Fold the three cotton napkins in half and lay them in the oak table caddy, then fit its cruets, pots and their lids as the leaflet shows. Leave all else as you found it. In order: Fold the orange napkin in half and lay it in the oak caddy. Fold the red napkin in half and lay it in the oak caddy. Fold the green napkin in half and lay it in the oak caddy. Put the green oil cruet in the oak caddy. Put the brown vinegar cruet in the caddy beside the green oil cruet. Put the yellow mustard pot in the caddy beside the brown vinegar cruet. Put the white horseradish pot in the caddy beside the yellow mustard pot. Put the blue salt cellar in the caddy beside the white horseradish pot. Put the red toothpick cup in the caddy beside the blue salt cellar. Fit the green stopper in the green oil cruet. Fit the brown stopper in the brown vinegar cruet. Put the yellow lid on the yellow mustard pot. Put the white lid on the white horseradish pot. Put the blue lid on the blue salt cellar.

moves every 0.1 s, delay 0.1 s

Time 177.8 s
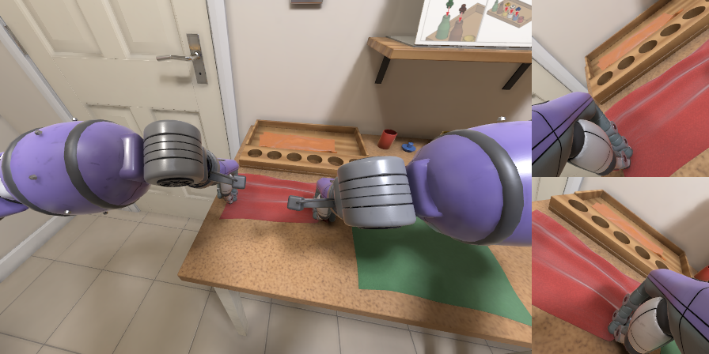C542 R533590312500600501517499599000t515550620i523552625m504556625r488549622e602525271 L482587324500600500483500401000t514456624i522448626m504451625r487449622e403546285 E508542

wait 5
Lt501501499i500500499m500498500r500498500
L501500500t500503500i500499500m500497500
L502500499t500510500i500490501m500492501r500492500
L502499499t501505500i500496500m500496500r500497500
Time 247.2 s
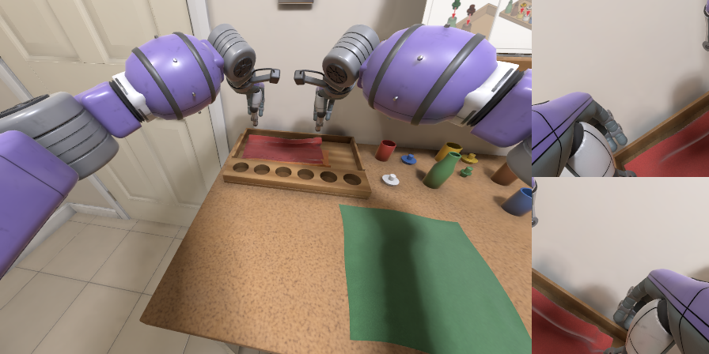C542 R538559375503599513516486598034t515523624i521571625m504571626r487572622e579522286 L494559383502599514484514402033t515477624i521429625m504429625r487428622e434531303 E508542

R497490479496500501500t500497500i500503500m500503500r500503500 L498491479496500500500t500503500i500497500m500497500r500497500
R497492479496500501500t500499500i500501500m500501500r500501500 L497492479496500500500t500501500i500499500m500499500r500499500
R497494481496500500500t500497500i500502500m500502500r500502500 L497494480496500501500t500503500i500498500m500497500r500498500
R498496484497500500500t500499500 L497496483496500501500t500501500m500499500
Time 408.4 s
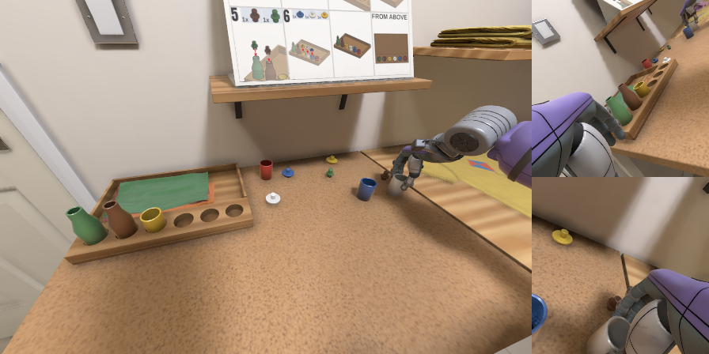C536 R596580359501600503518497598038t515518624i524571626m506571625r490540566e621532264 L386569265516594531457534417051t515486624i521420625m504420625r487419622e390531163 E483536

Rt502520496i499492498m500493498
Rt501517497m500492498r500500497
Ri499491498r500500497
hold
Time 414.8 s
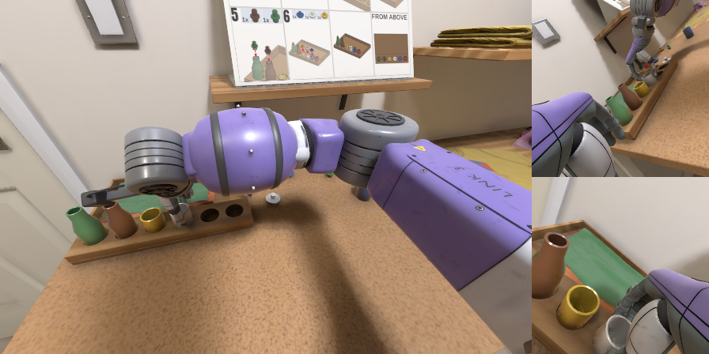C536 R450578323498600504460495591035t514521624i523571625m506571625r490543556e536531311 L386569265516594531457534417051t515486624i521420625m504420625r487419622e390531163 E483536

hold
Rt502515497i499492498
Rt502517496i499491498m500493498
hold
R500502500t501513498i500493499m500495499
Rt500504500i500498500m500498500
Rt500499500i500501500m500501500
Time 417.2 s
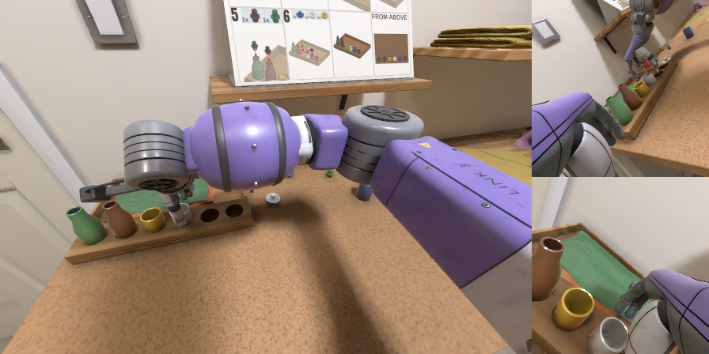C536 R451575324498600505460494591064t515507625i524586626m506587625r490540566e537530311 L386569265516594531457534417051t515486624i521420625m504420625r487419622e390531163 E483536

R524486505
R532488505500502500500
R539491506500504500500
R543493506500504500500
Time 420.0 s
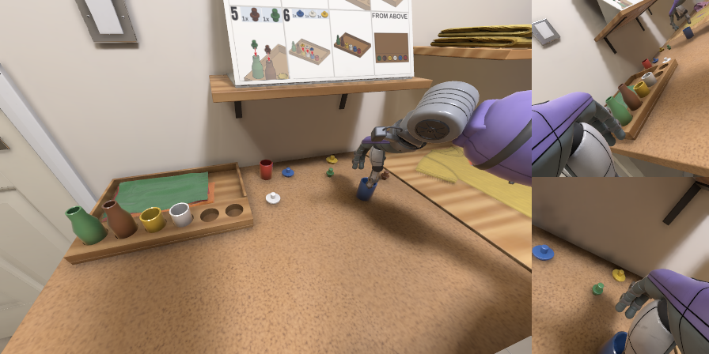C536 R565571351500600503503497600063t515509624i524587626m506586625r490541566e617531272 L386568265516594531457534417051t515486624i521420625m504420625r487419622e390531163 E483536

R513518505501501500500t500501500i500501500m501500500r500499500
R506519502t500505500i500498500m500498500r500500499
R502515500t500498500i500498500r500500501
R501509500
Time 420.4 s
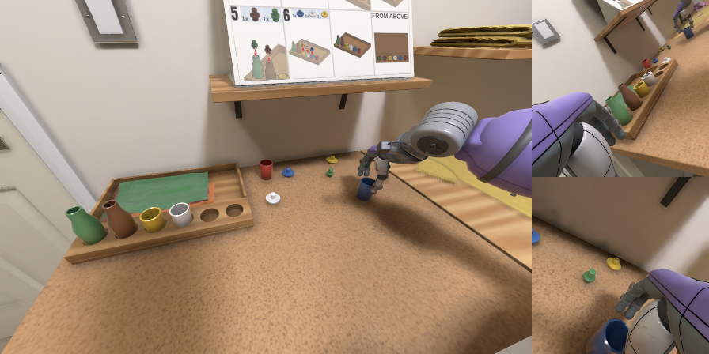C536 R570578353500600504504496600057t515513624i524585626m506584625r490540565e618532269 L386568265516594531457534417051t515486624i521420625m504420625r487419622e390531163 E483536

R499504500m500499500
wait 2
R500500500
Rt500502500i500498500m500497500
R501500501t500504500m500498500
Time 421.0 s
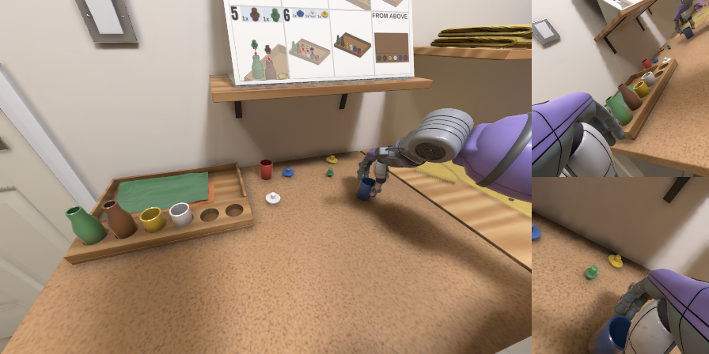C536 R570580353500600504504496600057t515511624i524583626m506583625r490540566e618532269 L386568265516594531457534417051t515486624i521420625m504420625r487419622e390531163 E483536

Rt500509500i500496500m500496500r500500498
Rt500504500i500496500m500496500r500500501
Rt500504500i500495500m500495500r500500501
Rt500503500i500495500m500495500r500500501
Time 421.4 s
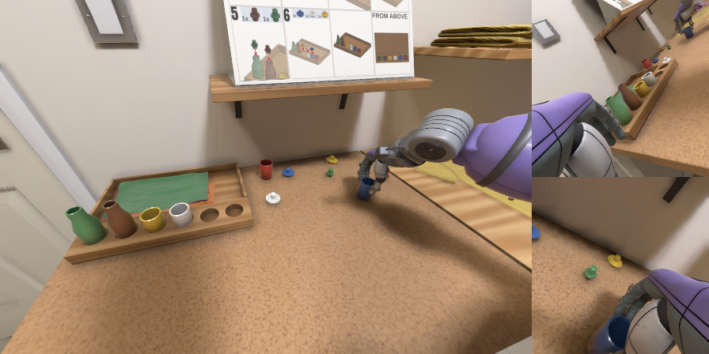C536 R570580353500600504504496600046t515517624i524579626m506578625r490540566e618532269 L386568265516594531457534417051t515486624i521420625m504420625r487419622e390531163 E483536

Ri500494500m500495500
Rt500504500i500494500m500495500
Rt500504500i500494500m500495500
Rt500499500i500499500m500495500
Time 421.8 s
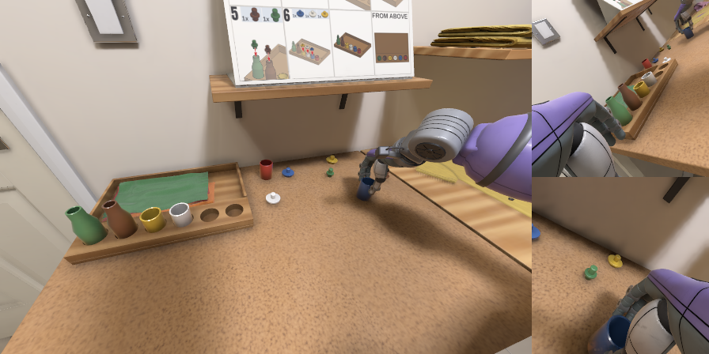C536 R570580353500600504504496600038t515520625i524572626m506572625r490540566e618532269 L386568265516594531457534417051t515486624i521420625m504420625r487419622e390531163 E483536

Rt500504499i500497499m500499499
Rt501512498i499494499m500497499r500500498
Rt501519496i499492498m500495498r500500497
Rt501518496i499491498m500493498r500500497
Rt501518496i499489498m500491498r500500497
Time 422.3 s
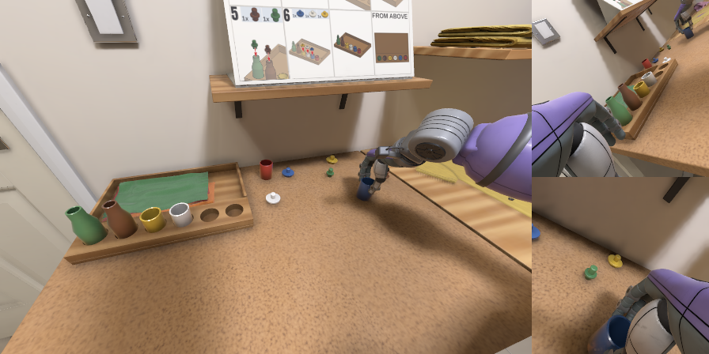C536 R570580353500600504504496600035t515521624i524572626m506572625r490540564e618532269 L386568265516594531457534417051t515486624i521420625m504420625r487419622e390531163 E483536

Rr500500497
Rr500500497
Rm500492497r500500497
hold
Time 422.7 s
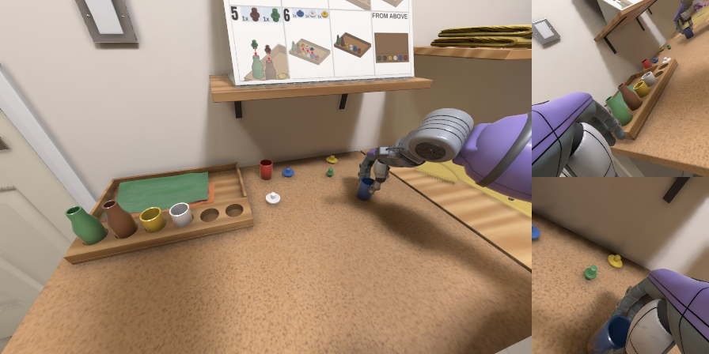C536 R570580353500600504504496600035t515521624i524571626m506571625r490540560e618532269 L386568265516594531457534417051t515486624i521420625m504420625r487419622e390531163 E483536

Rt502518496r500501497
R500496500
R499492500
R496487499r500501499
R492484497
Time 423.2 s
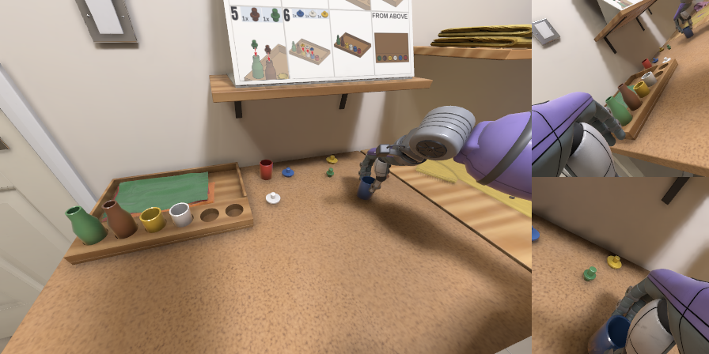C536 R570578353500600504504496600035t515521624i524571626m506571625r490541557e618532269 L386568265516594531457534417051t515486624i521420625m504420625r487419622e390531163 E483536

R484484495500498500500
R475485493501496500500
R466488491500495500500
R461491490500494500500e491496517
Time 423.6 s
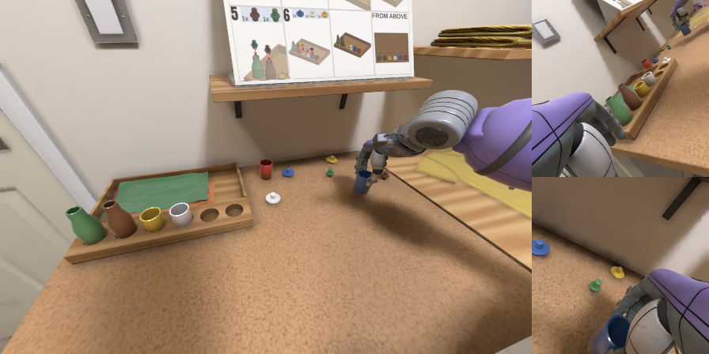C536 R563572351500600505501495600035t515521624i524571626m506571625r490542556e617531271 L386568265516594531457534417051t515486624i521420625m504420625r487419622e390531163 E483536

R457493489500492500500e489493519
R457494489500492500500e488495519
R459495489499493500500
R461497490499494500500
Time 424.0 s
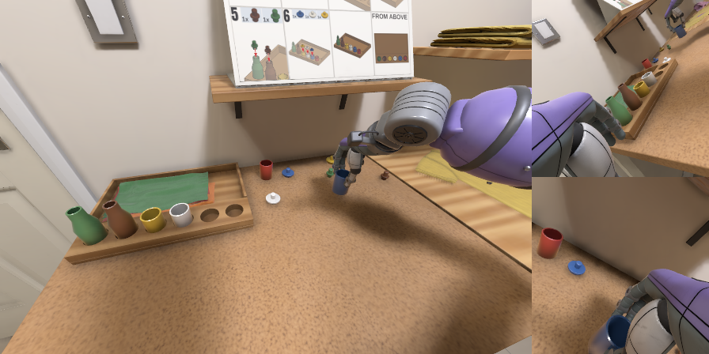C536 R546569347499600505491495599035t515521624i524571626m506571625r490542556e612530279 L386569265516594531457534417051t515486624i521420625m504420625r487419622e390531163 E483536

R462497490500495500500
R462497490500495500500
R463498490500495501500
R463498491500495501500
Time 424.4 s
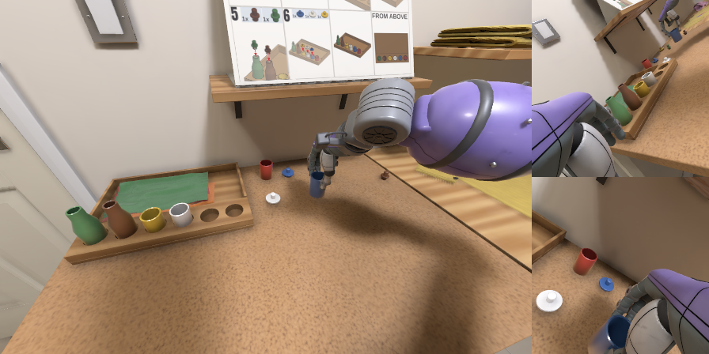C536 R529567342499600504483496598035t515521624i524571626m506571625r490542556e605529288 L386568265516594531457534417051t515486624i521420625m504420625r487419622e390531163 E483536

R462498491500495500500
R462499491500495500500
R462499491500496500500e472495520
R463499491500496500500e470495519
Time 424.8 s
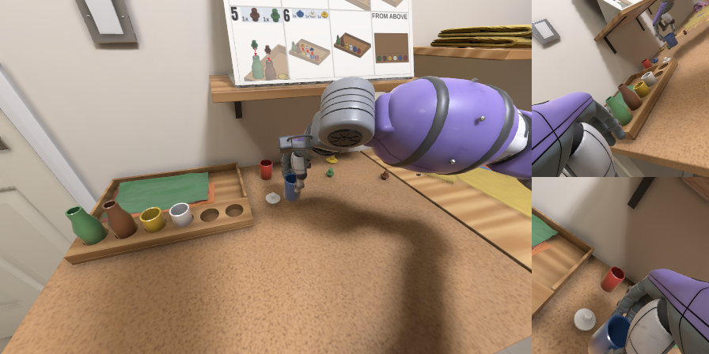C536 R513567338499600504476495597035t515521624i524571626m506571625r490542556e594528297 L386568265516594531457534417051t515486624i521420625m504420625r487419622e390531163 E483536

R461499491500496500500e469494518
R462500492500497500500
R462500492500497501500
R461502492500497501500
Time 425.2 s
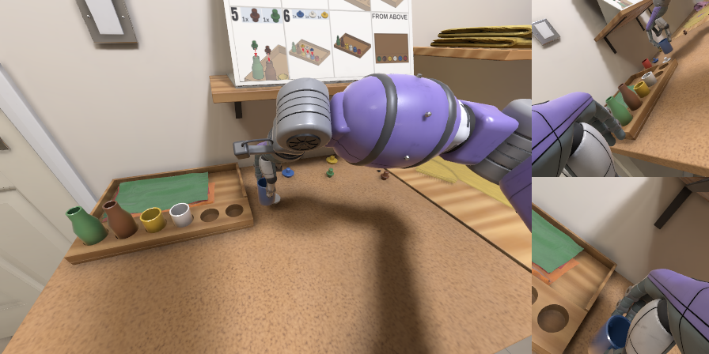C536 R497567334499600504471496596035t515521624i524571626m506571625r490542556e581526305 L386568265515594531457534417051t515486624i521420625m504420625r487419622e390531163 E483536

R461501493500497500500
R461502494500497500500
R461503493500497500500
R463505493501497500500
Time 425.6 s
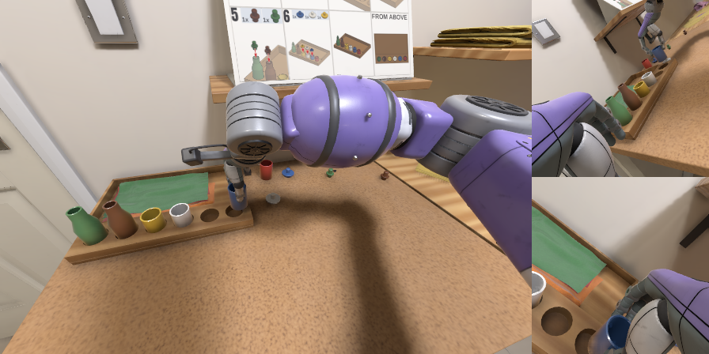C536 R480567331498600504467496594035t515521624i524571626m506571625r490542556e565526310 L386569265516594531457534417051t515486624i521420625m504420625r487419622e390531163 E483536

R470506494
R476507496500499501500
R485506497
R491505498500499500500
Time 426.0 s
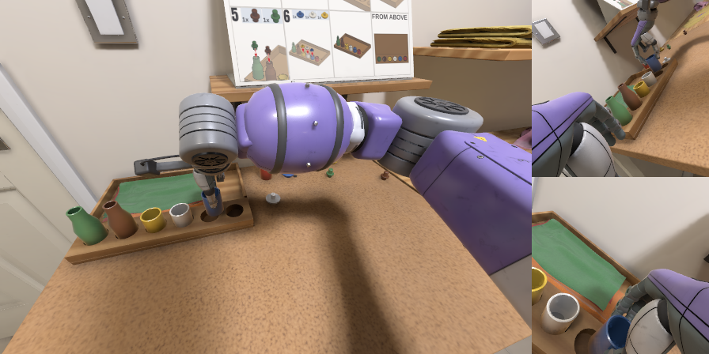C536 R467570328498600504464496593035t515521624i524571626m506571625r490542556e552527312 L386569265516594531457534417051t515486624i521420625m504420625r487419622e390531163 E483536

R496502499
hold
hold
R500501501500500501500
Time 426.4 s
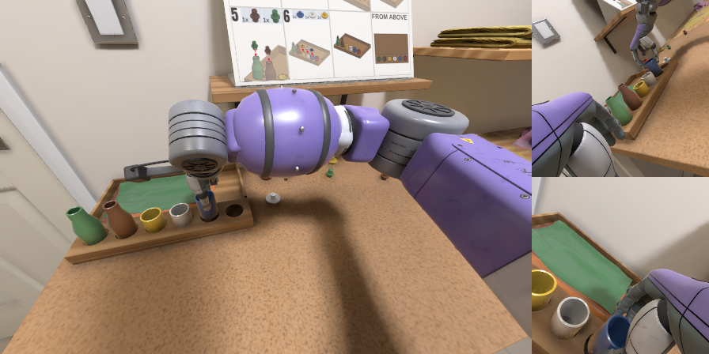C536 R464571327498600504463496593035t515521624i524571626m506571625r490542556e550528312 L386569265516594531457534417051t515486624i521420625m504420625r487419622e390531163 E483536

R500502501500500502500
R501503500
R501504500500500501500
R500507500
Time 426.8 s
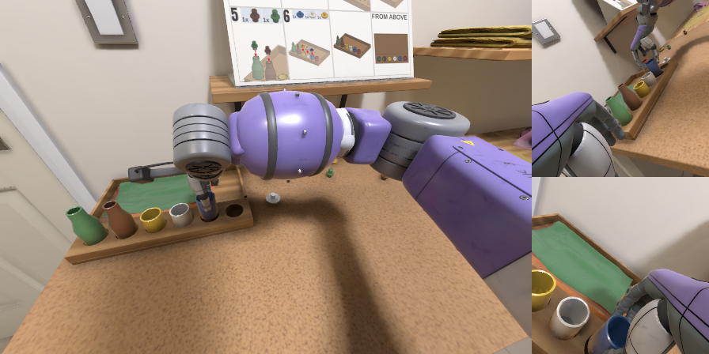C536 R464572328496600504463495593035t515521624i524571626m506571625r490542556e551529312 L386569265516594531457534417051t515486624i521420625m504420625r487419622e390531163 E483536

R500509500
R500509500
R500509500
R500511500
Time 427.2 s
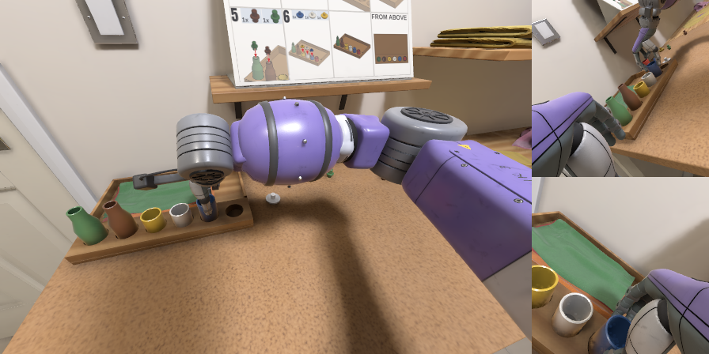C536 R464575328496600504463494593035t515520624i524570626m506570624r490542556e551530312 L386569265516594531457534417051t515486624i521420625m504420625r487419622e390531163 E483536

R500511501t503519496m500495499r500501499
R500509502
R501507502
hold
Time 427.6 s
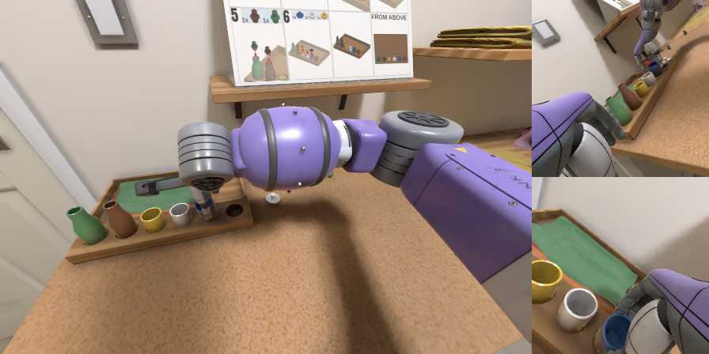C536 R464577327496600504463494593035t517519624i524569625m506568624r490543556e551532312 L386569265516594531457534417051t515486624i521420625m504420625r487419622e390531163 E483536

hold
hold
hold
R501503502t500520496i498492498m500497500
R500501501500500500500
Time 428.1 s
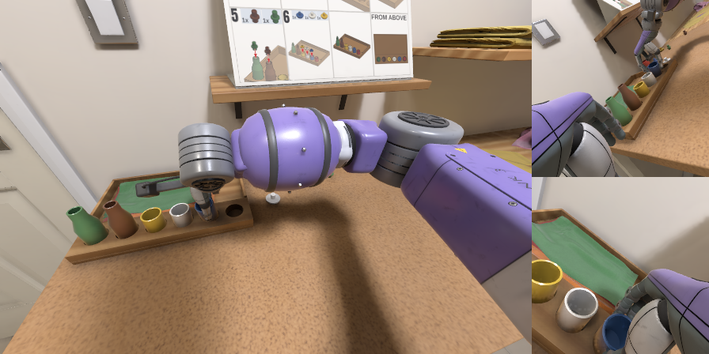C536 R464577327496600504463494593035t517519624i524569625m506568624r490543555e551532312 L386569265516594531457534417051t515486624i521420625m504420625r487419622e390531163 E483536

R500499501
R500496500
R500493499t501521496
R499492499
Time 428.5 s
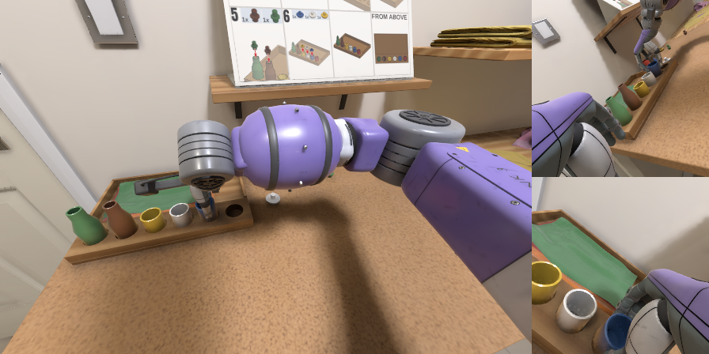C536 R464576327495600504463494593035t515520624i523571626m506570625r490543555e551531312 L386569265516594531457534417051t515486624i521420625m504420625r487419622e390531163 E483536

R499494499499500500500
R500496501497499501500t502518496i499489497m500493498
R501497502495498501500
R501498504492498502500
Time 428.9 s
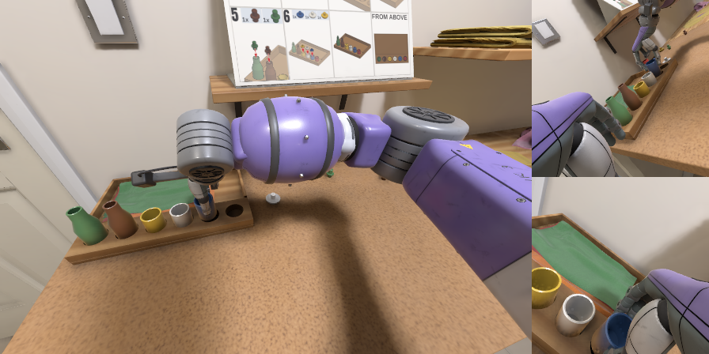C536 R464574327495600502462496592035t515521624i524572626m506571625r490543555e551530312 L386569265516594531457534417051t515486624i521420625m504420625r487419622e390531163 E483536

R501499505490497502500
R502500505491497502500
R501500504492497501500
R501500503494498501500
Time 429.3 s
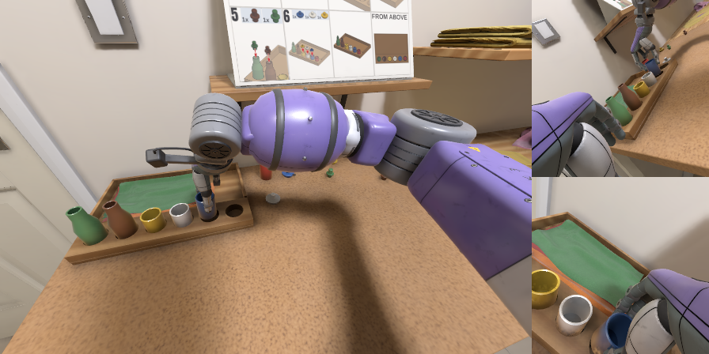C536 R465573328493599488458508590035t516521624i524571625m506571625r490543555e554531312 L386569265516594531457534417051t515486624i521420625m504420625r487419622e390531163 E483536

R500500502496499501500
R501500502
hold
hold
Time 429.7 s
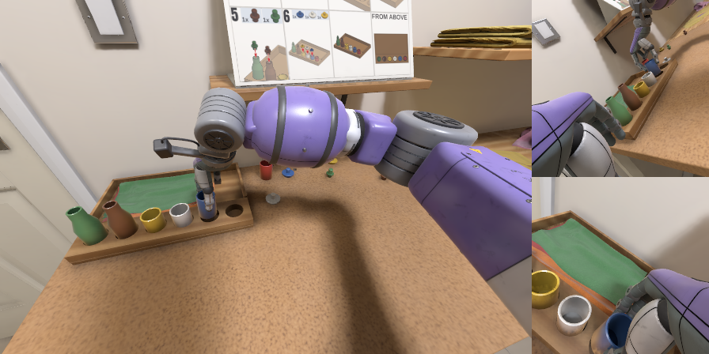C536 R465573329492598483457512589035t516521624i524572625m506571625r490543555e555532312 L386569265516594531457534417051t515486624i521420625m504420625r487419622e390531163 E483536

hold
R500500499
R500500499501500499500
R500500499501501499500
R500500499501502498500
R500501499502502497500
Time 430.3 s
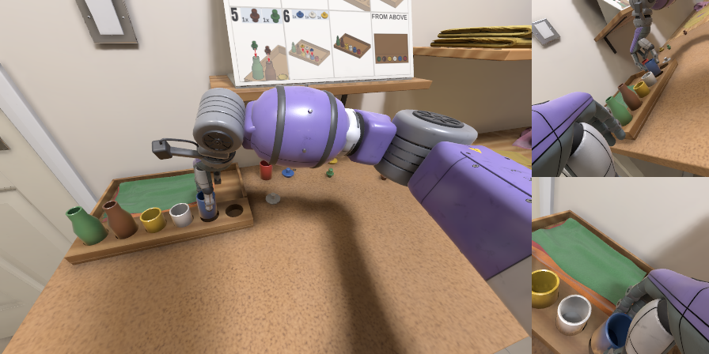C536 R465573329493598484457511590035t516521624i524572625m506571625r490543555e554532312 L386569265516594531457534417051t515486624i521420625m504420625r487419622e390531163 E483536

R500501498502503497500
R500500498502503498500
R500500499502502498500
R500500499
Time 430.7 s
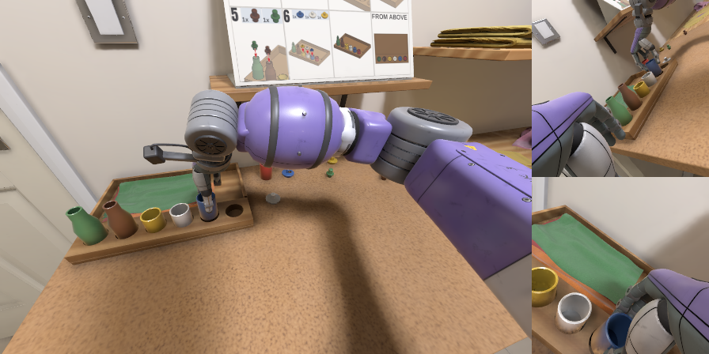C536 R465574328496599487461510592035t516521624i524572625m506571625r490543555e552531312 L386569265516594531457534417051t515486624i521420625m504420625r487419622e390531163 E483536

R500500499501501499500
hold
hold
R499501500
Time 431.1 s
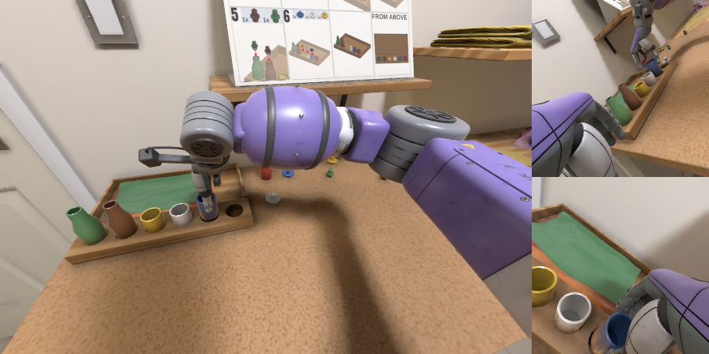C536 R465574328497599489463510592035t516521624i524572625m506571625r490543555e551530312 L386569265516594531457534417051t515486624i521420625m504420625r487419622e390531163 E483536

R499501500500500499500
R499501500
R499502500
R500503500
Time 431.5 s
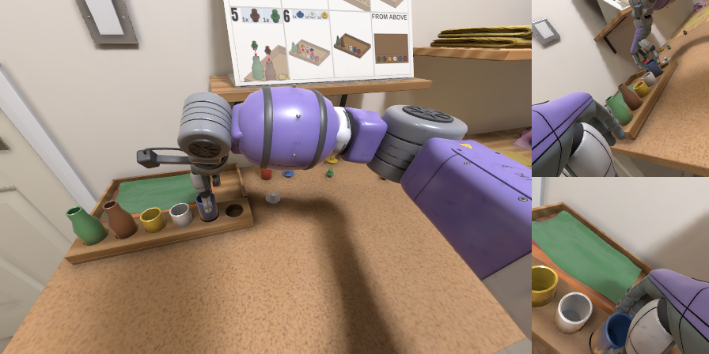C536 R465574328498599489463510592035t516521624i524572625m506571625r490543555e551530312 L386569265516594531457534417051t515486624i521420625m504420625r487419622e390531163 E483536

R500504500
R500503500
R500503500
hold
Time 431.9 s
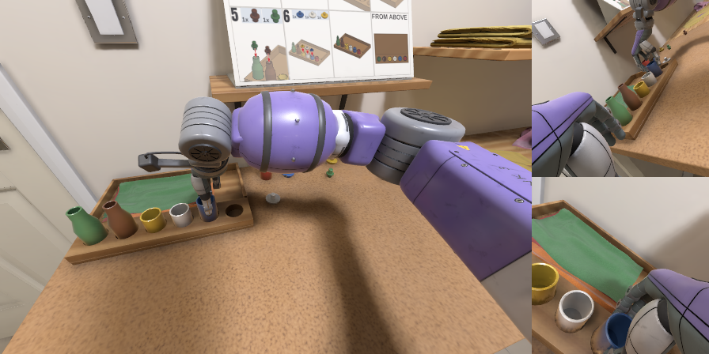C536 R465576328498599489463510592035t516521624i524572625m506571625r490543555e551531312 L386569265516594531457534417051t515486624i521420625m504420625r487419622e390531163 E483536

hold
R500500500
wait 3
R500501500
R500503500
R500504500
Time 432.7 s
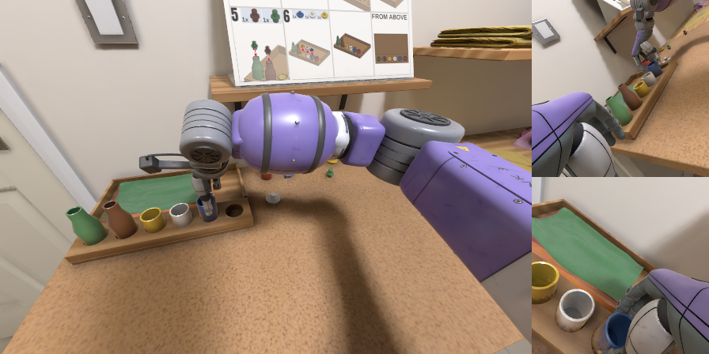C536 R465577328498599489463510592035t516521624i524572625m506571625r490543555e551531312 L386569265516594531457534417051t515486624i521420625m504420625r487419622e390531163 E483536

R500505500
R500506499
R500506499
R500505500
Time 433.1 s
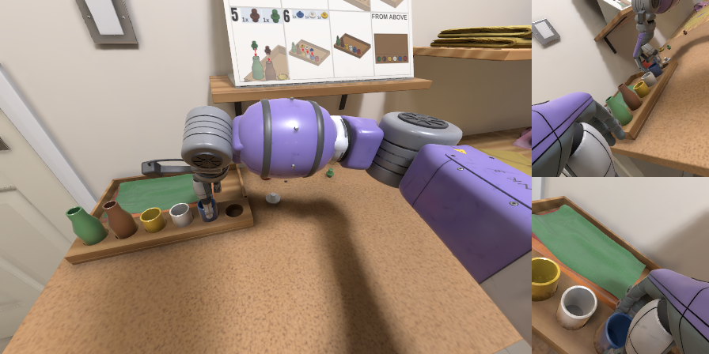C536 R465579328498599489463510592035t516521624i524572625m506571625r490543555e551532312 L386569265516594531457534417051t515486624i521420625m504420625r487419622e390531163 E483536

R500503501
R501502500
hold
R500502500
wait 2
Rt500513497i499492498m500494498
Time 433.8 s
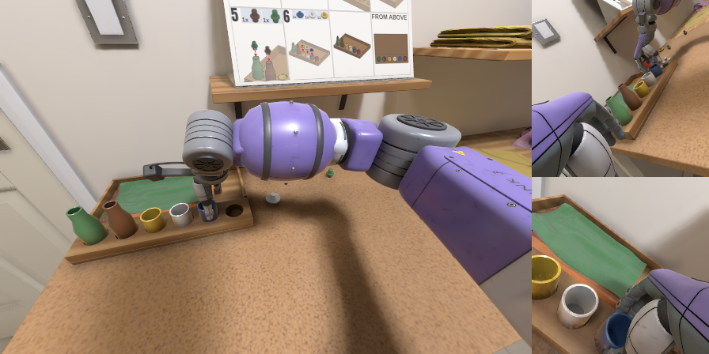C536 R464580328498599489463510592036t516520624i524571625m506571625r490543555e551533312 L386569265516594531457534417051t515486624i521420625m504420625r487419622e390531163 E483536

Rt500505499i500497499m500498499
Rt500499500i500501500m500501500
Rt500499500i500502500m500502500
Rt500499500i500502500m500502500
R500501500t500498500i500502500m500503500
Rt500495500i500505500m500506500r500499502
Rt500493500i500507500m500508500r500499505
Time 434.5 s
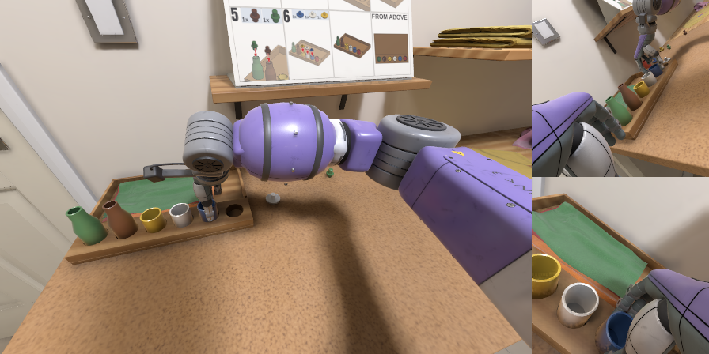C536 R465580328498599489463510592040t515519624i524574625m507573625r490543555e551533312 L386569265516594531457534417051t515486624i521420625m504420625r487419622e390531163 E483536

Rr500497506
Rt500497500r500498507
Rr500499505
Rr500500504
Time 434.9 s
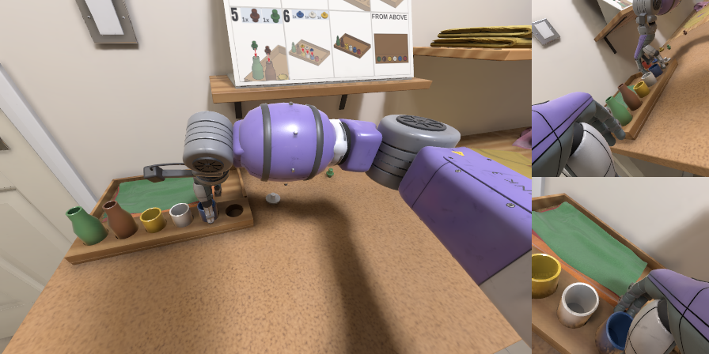C536 R465580328498599489463510592054t515512624i524581625m507581625r490540562e551533312 L386569265516594531457534417051t515486624i521420625m504420625r487419622e390531163 E483536

hold
hold
R500498500501500499500i499501500m500501500
R500495499t500498500i499503500m500503500
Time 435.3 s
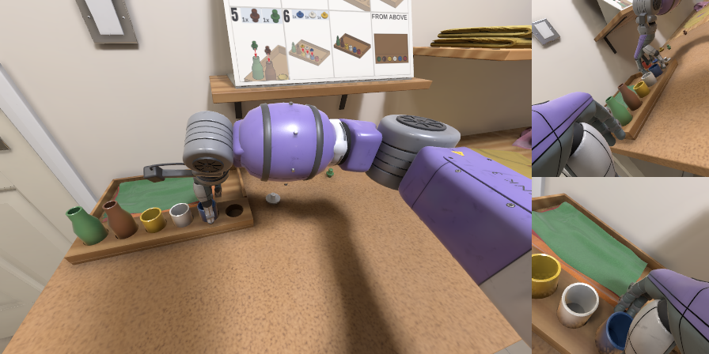C536 R465580328498599489463510592054t515512624i524581625m507581625r490540566e551533312 L386569265516594531457534417051t515486624i521420625m504420625r487419622e390531163 E483536

R501490499503500499500t500497500i500504500
R501487499505500499500i500503500
R503485499507500499500t500496500i500503500m500503500
R505485500508500500500t500498500
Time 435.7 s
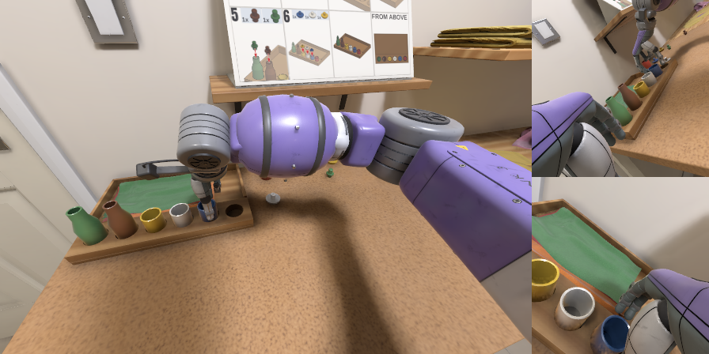C536 R465576327500600494463505593060t515509624i524584625m507584625r490540566e550531312 L386569265516594531457534417051t515486624i521420625m504420625r487419622e390531163 E483536

R513488504510500502500t500498500i500502500m500503500
R521491508511501503500t500498500i500502500
R530493513512503504500
R534495516513504504500e538500494
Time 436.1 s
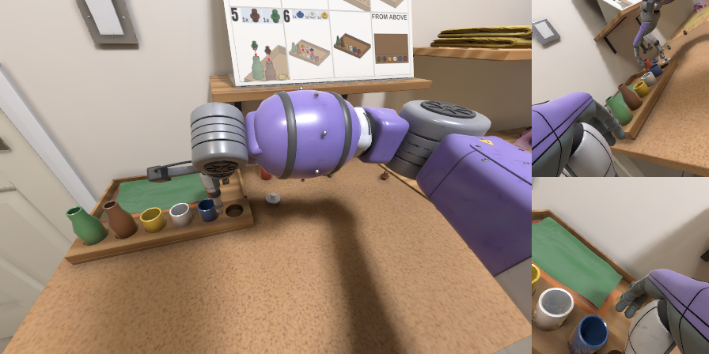C536 R472571330497599510464490593065t515507624i524587625m507587625r490540566e556528312 L386569265516594531457534417051t515486624i521420625m504420625r487419622e390531163 E483536

R534498518511503504500e536502492
R530500519509503503500e532504491
R526502521508503503500e527505491
R523503523508503502500t500501500
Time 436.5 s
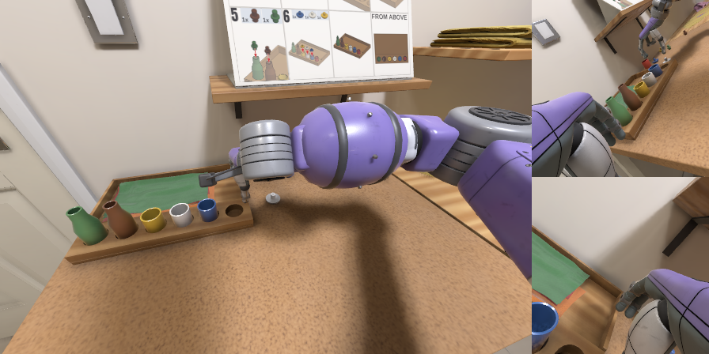C536 R485570339492596526470473592066t515506624i524588625m507587625r490540566e571529309 L386568265516594531457535417051t515486624i521420625m504420625r487419622e390531163 E483536

R521505526507503502500
R519505529506502502500i500499500
R517505530505502501500
R515504531505502501500
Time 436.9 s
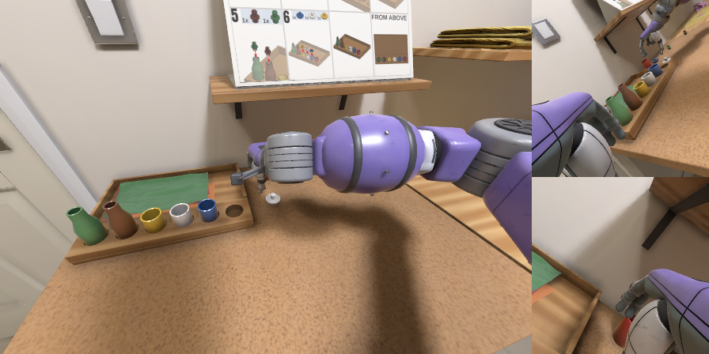C536 R496575353490593535475463590066t515507624i524587625m507587625r490540566e581536306 L387572268516594530456534417051t515486624i521420625m504420625r487419622e390535166 E483536

R512505531504502501500m500499500
R509505532503502501500i500499500m499500500
R506505534502502501500t500505500i500497500m500498500
R504506533t500502500i500498500m500498500
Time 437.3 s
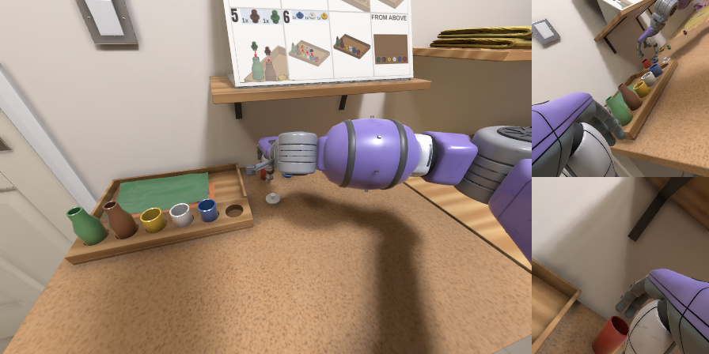C536 R500577367490591540478459589065t515507624i524586625m506587625r490540566e584538305 L387572268516594530456534417051t515486624i521420625m504420625r487419622e390535166 E483536

R501508528496501499500t500503500i500498500
R499510522492501498500t500507500i500496500m500495500r500500498
R498511514491500498500t500501500i500499500m500499500r500500501
R499511507491500498500t500505500i500497500m500497500r500500499
